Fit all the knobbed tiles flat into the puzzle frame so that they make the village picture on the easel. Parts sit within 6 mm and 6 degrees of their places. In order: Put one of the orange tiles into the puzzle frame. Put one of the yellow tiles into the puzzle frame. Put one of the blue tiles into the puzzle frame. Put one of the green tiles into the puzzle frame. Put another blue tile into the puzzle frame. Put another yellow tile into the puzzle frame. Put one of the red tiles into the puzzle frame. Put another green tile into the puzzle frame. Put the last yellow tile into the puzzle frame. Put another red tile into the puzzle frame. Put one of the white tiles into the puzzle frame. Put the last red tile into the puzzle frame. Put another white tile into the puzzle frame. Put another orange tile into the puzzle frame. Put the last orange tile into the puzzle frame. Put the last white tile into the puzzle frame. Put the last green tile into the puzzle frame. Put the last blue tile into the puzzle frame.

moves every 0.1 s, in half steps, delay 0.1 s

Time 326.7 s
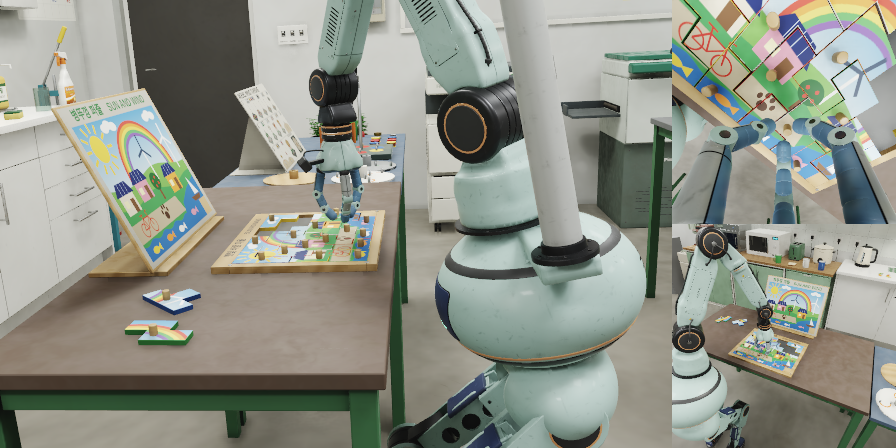C515 R501587595502600501477500597023t500480647i517510647m483510647e527451556

R438502395499516502500
R434500393498518503500
R434500390496518502500
R434500390497516500500
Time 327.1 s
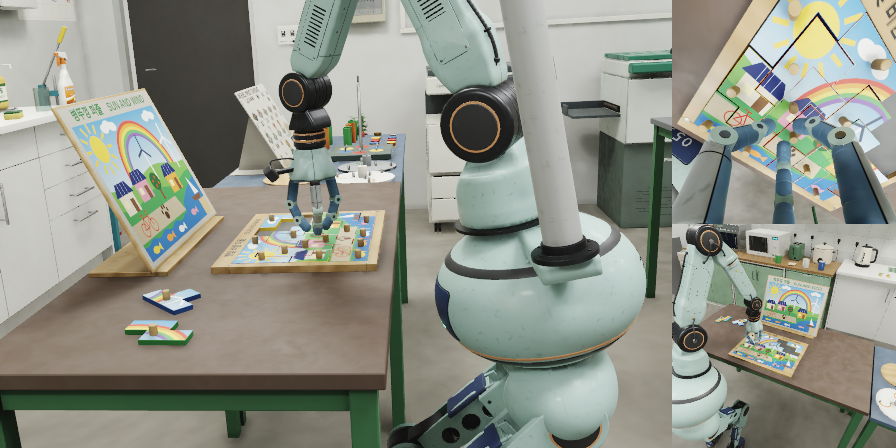C515 R488587574502600501489499599023t500480647i517510647m483510647e525450548

R433500387497516500500
R433500387498518503500
R433500387498518503500
R434502390496518502500
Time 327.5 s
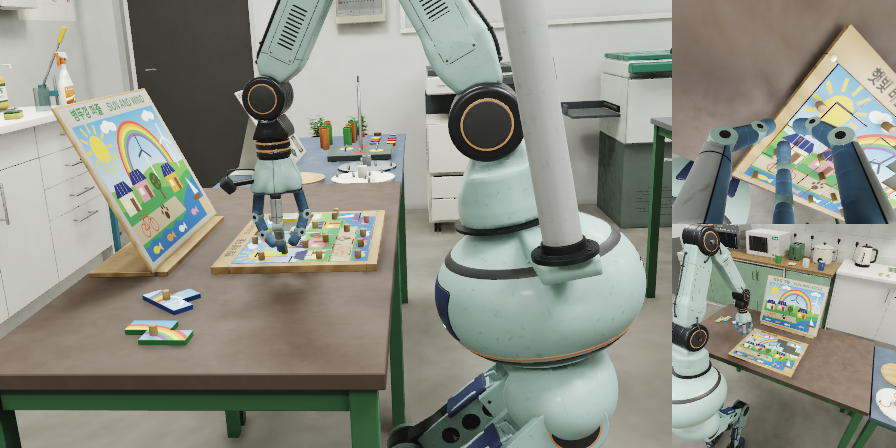C515 R473587549502600501502499600023t500480647i517510647m483510647e520452541

R434502390496518502500
R434500390497516500500
R434500390499516502500
R434502390498518503500
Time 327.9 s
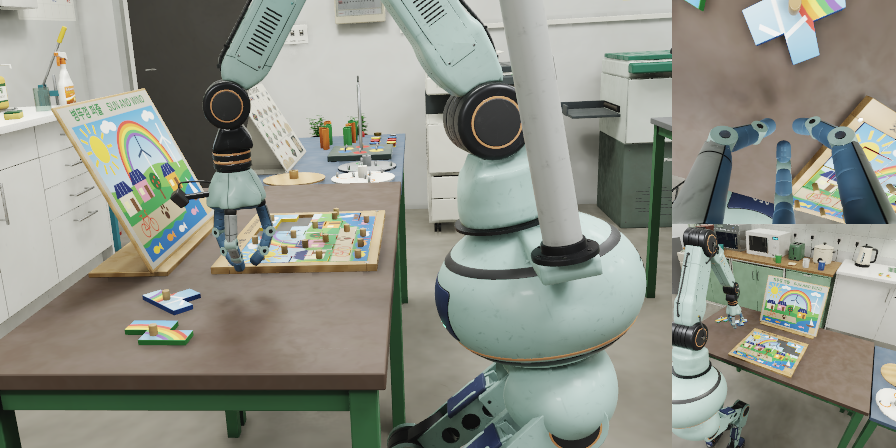C515 R459587525502600501515499599023t500480647i517510647m483510647e512456534

R434502390496518502500
R434500390497518500500
R435500391499516502500
R441502401499516502500
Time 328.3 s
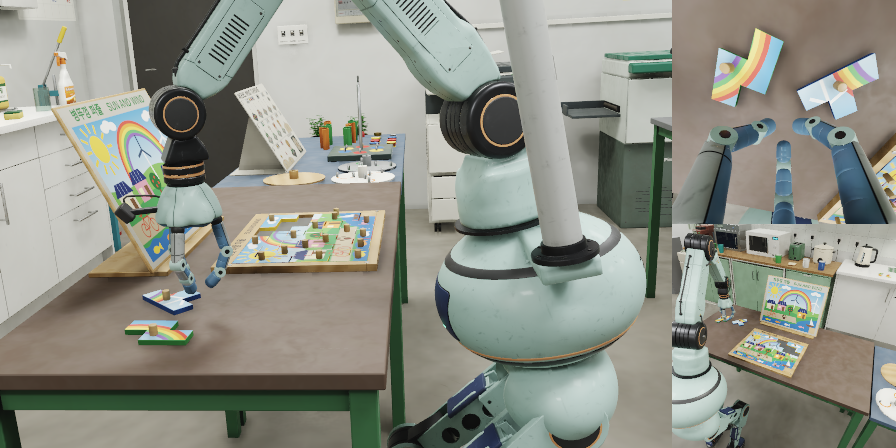C515 R445587501501600501528499596023t500480647i517510647m483510647e503464524

R453502422499514502500
R469508450499508502500
R484514474499504502500
R494514491
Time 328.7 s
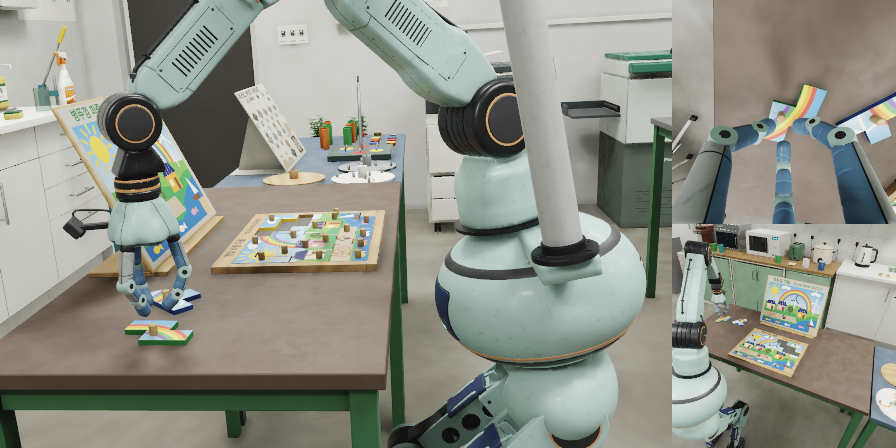C515 R435588484501600501537499593023t500480647i517510647m483510647e496472515

R498510499
hold
R500502500
hold
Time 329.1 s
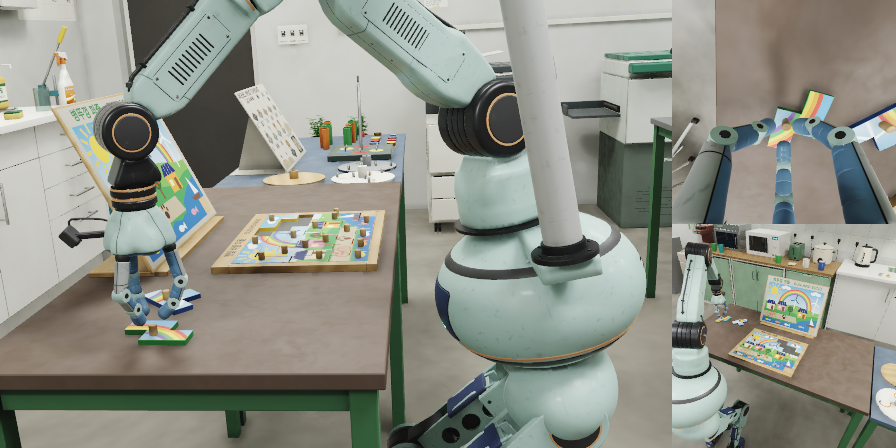C515 R434590483500600501538499593023t500480647i517510647m483510647e495474514

hold
R502504504
R504510505
R502516504
R500520503
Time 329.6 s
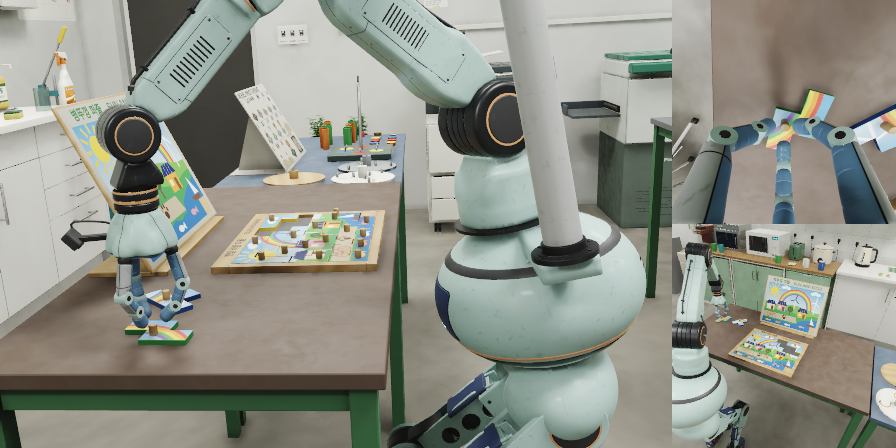C515 R434591483500600500538500593023t500480647i517510647m483510647e495474514

R502520501
R502514501
R500508500
hold
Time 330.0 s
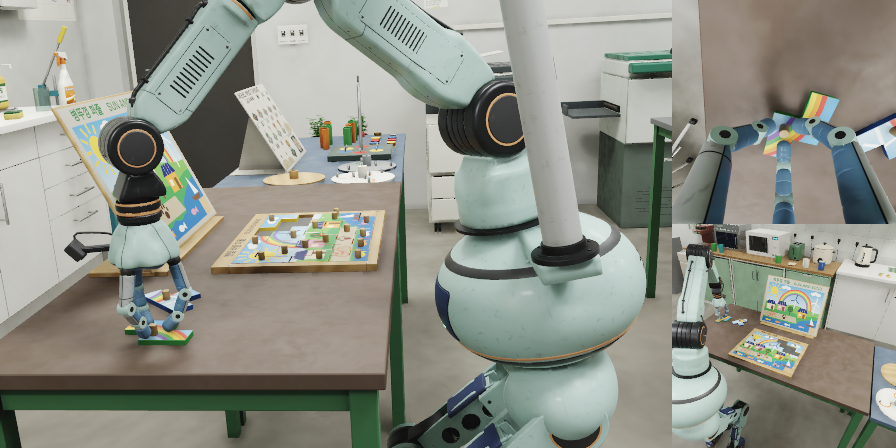C515 R435595484500600501538499593023t500480647i517510647m483510647e493476514

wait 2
Rt500506500i495497500m505497500
hold
Rt500506500i495497500m505497500
Rt500506500i495497500m506497500
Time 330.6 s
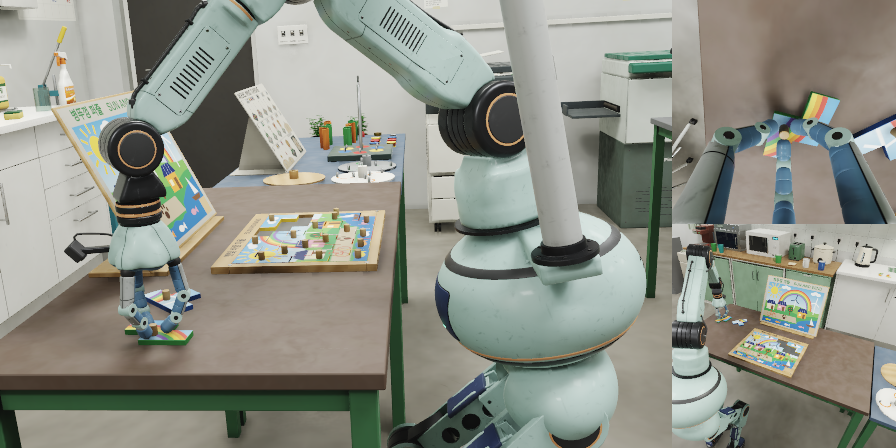C515 R435595484500600501538499593016t500485647i514508647m486508647e493476514

Rt500506500i495497500m505497500
Rt500501499i499499499m504498499
Rt500507496i491494494m509495494
Rt500513493i483490489m516491489
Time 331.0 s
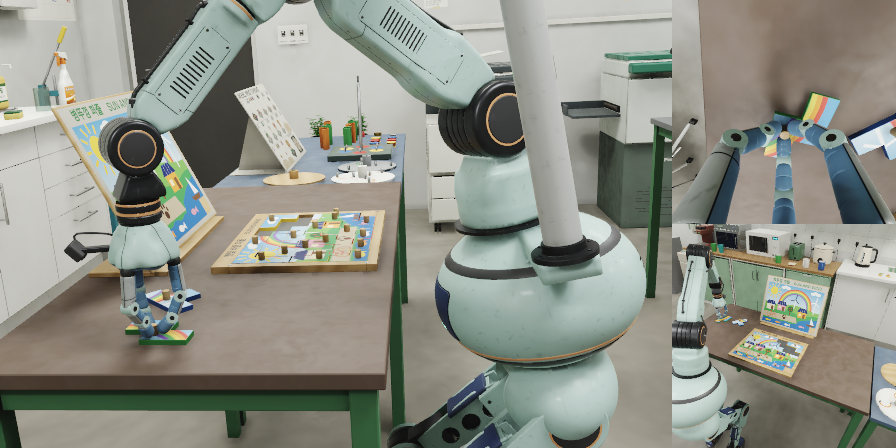C515 R435595484500600501538500593009t500488647i512507648m489506648e493476514

Rt500517490i478487485m520488485
Rm520489486
R500496500
R500488500t500511495i485491491m514493492
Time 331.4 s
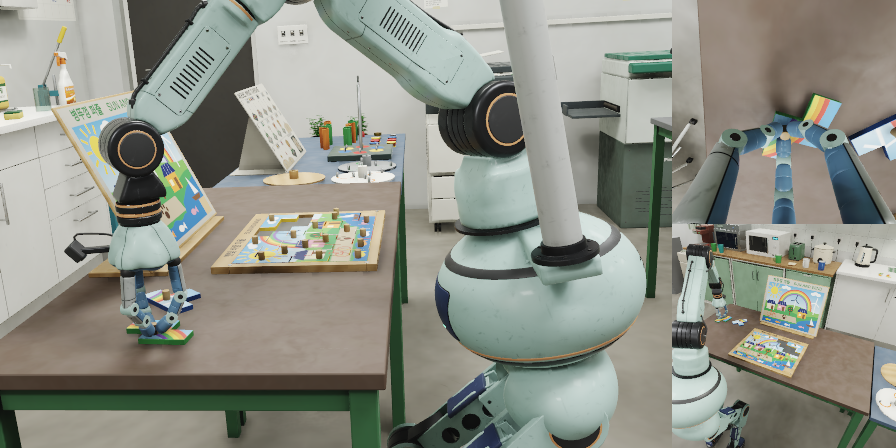C515 R435595484500600501538499593006t500490646i510506647m491505646e493476514

R500474500
R500456500
R503452510500496500500t500511494
R507460527500490500500
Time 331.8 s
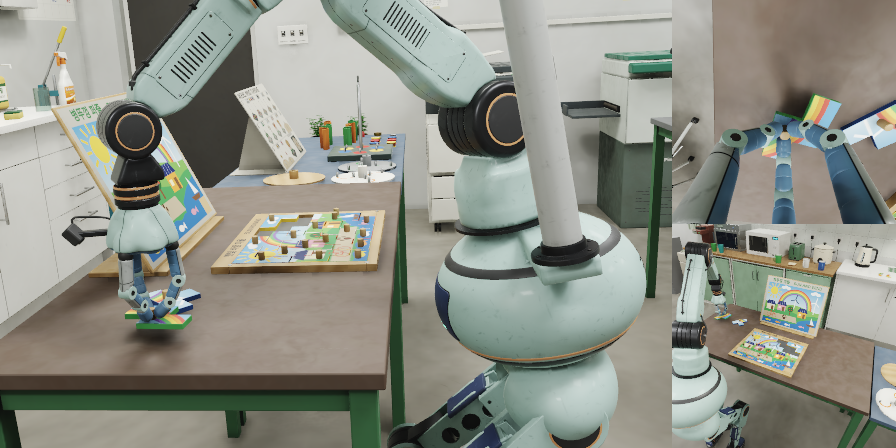C515 R435588484500600500537500593007t500489647i510507647m490505647e495473515

R514476552500480500500
R523490581500470500500
R528498602501464498500
R531500614501460498500t500512494i484489490m515492491
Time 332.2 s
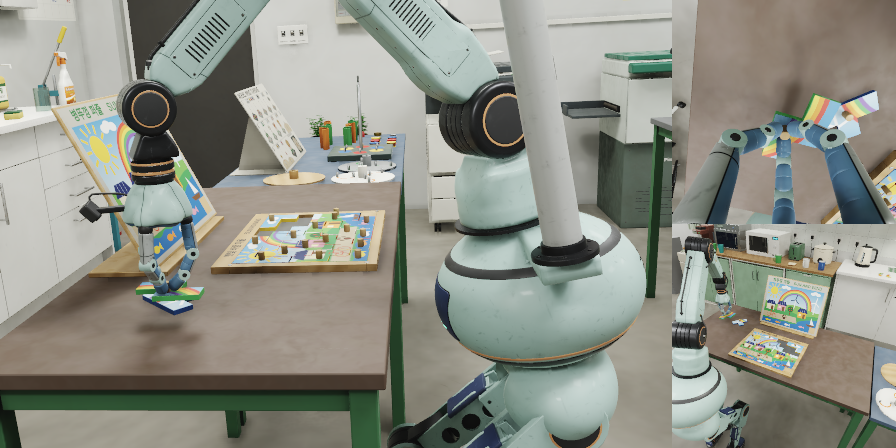C515 R438584495499600500524500597007t500489646i510507647m490505647e500466521

R531500617501458498500t500513493i482488488m517491489
R531498614502460501500t500515491i480487486m519490487
R531500614502460501500t500516491i479487485m520489486
R533500615503460500500
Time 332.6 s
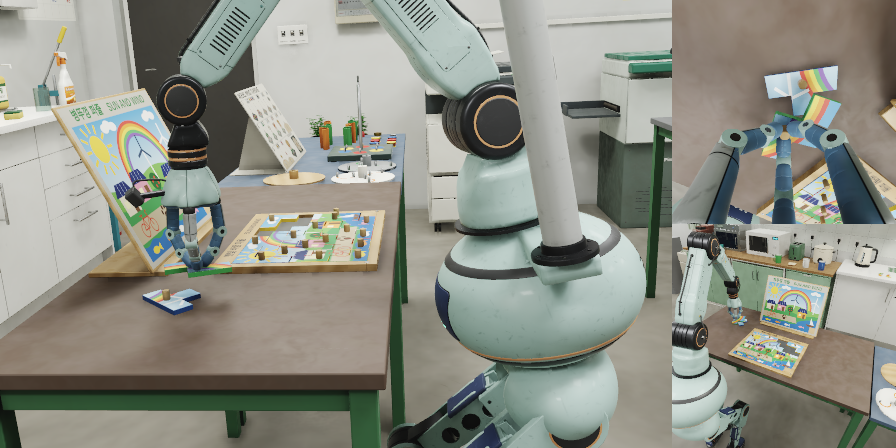C515 R445584523499600500489500599006t500490646i510506647m491505646e506460532

R533500615503460500500m520490487
R531500617501458498500
R531500617503458500500
R531500617503458500500
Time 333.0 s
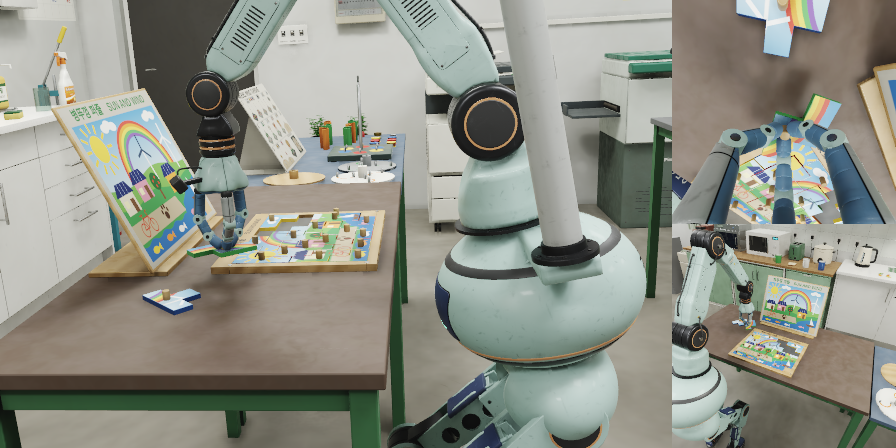C515 R451584546499600499463501593006t500490646i510507647m491505646e511457541

R533498615503460500500
R533500615503460500500
R533500618503458500500
R530500618504458498500
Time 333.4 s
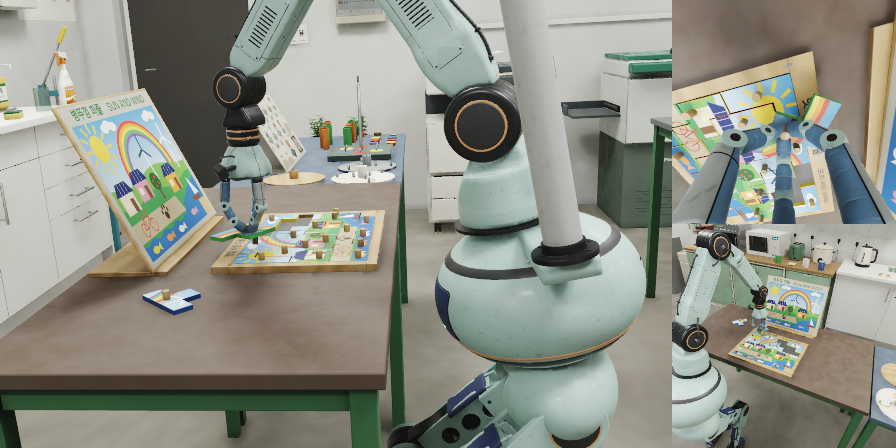C515 R459584571499600499436500577006t500490646i510507647m491505646e513457550

R531500617504460498500
R531500617501460498500
R529500607501462498500
R525502592503466500500
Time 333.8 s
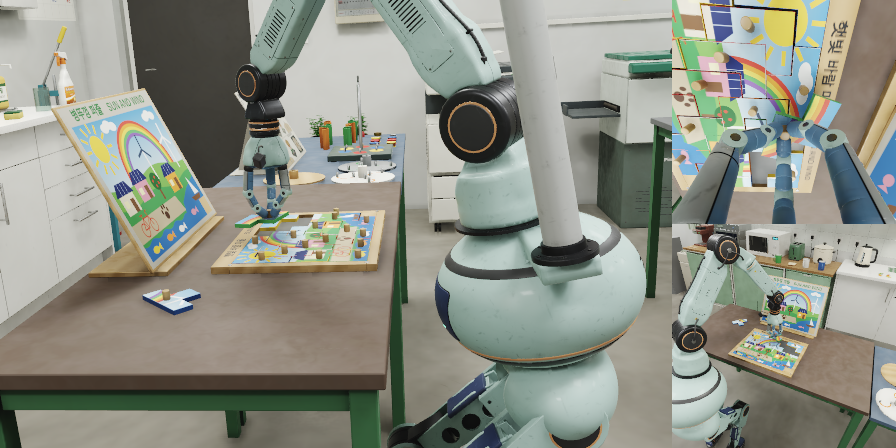C515 R466584600499600499414500551006t500490646i510507647m491505646e514459560

R517512565503474500500
R509528536503484500500
R502534514t500513493i482488488m517492489
R500528503500498500500t500510495i485489491m514494492
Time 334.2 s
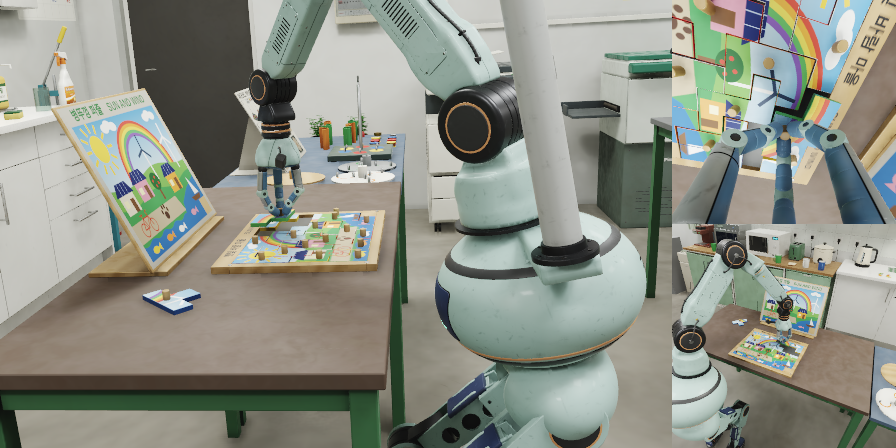C515 R470588612499600500407499536006t500490646i510507647m491505646e512462568

R500518500i485489490
R500508500
R500502500502500501500
hold
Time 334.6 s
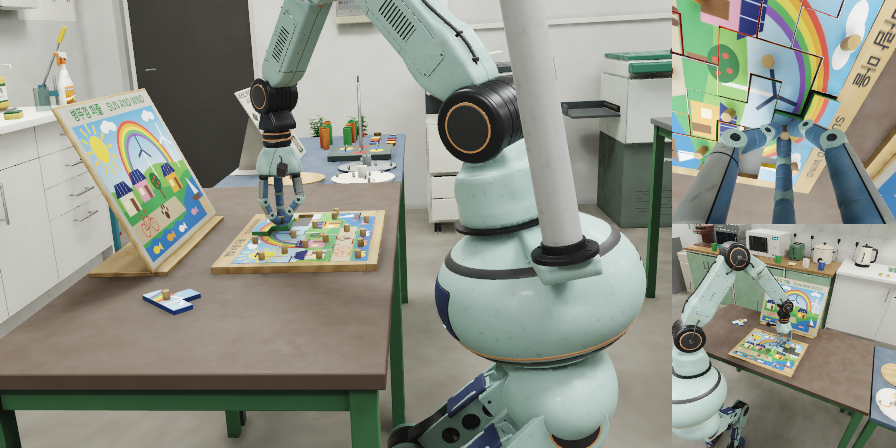C515 R470591612499600499406499535006t500489646i511506647m491505646e510465570

hold
R500500500499494502500
R500500500496490502500
R502502501
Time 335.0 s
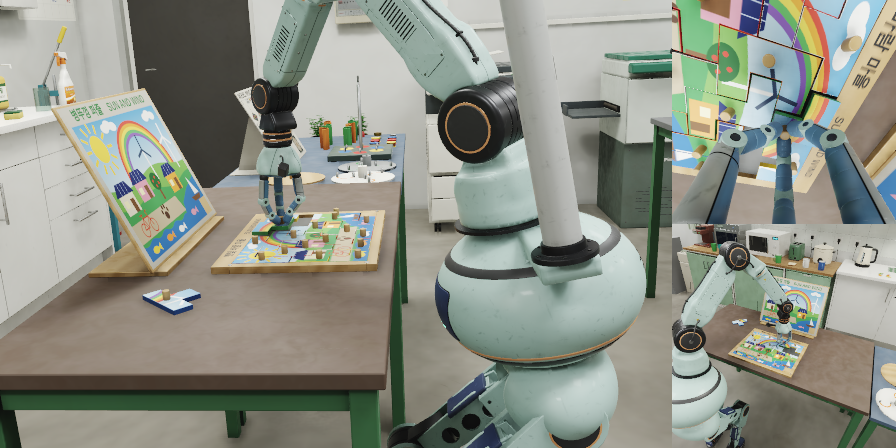C515 R470591612498600499405499532006t500489646i511506647m491505646e511464570

R502504501
R500508500
R500510500
R498510499500498500500
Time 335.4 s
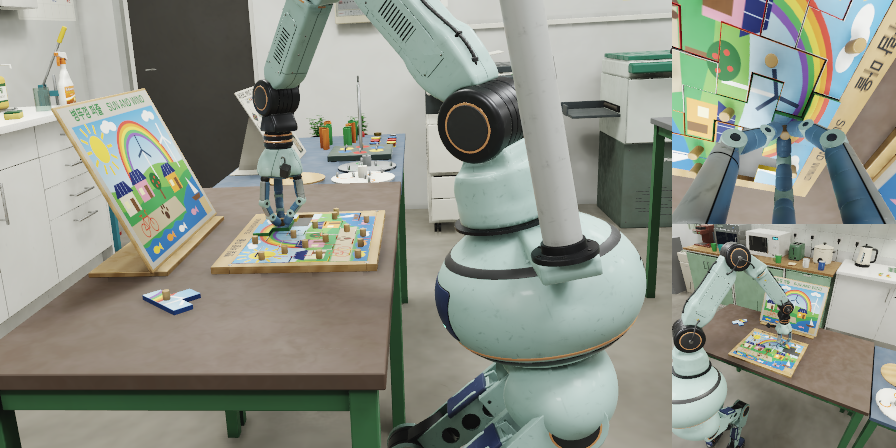C515 R470592612498600498405499531006t500489646i511506647m491505646e510465571

R498510499
hold
hold
R500500500
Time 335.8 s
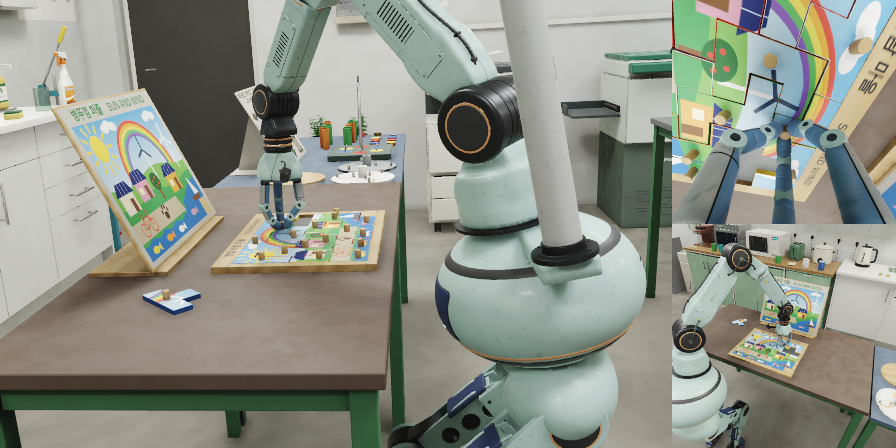C515 R470594612498600498405499530006t500489646i511506647m491505646e509466571

hold
Rt500508496i488492493m511495494
Rt500503499i496497498m504498498
Rt500499500i501500500m499501500
Rt500497500i503502500m497502500
Rt500495500i504502500m496502500
Rt500492499i506503499m494504499
Rt500494500i504502500m495503500
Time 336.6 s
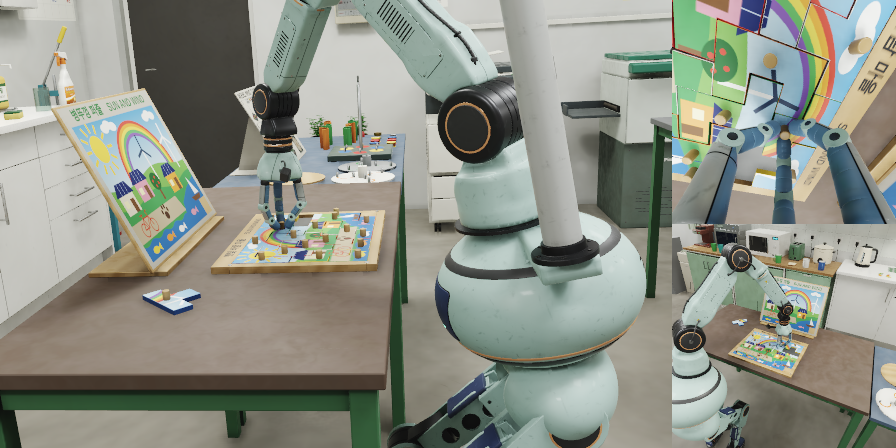C515 R470594612498600498405499530013t500486647i514508647m488507647e509466571

Rt500497500i502501500m497502500
R500498500
R500486500
R500474500
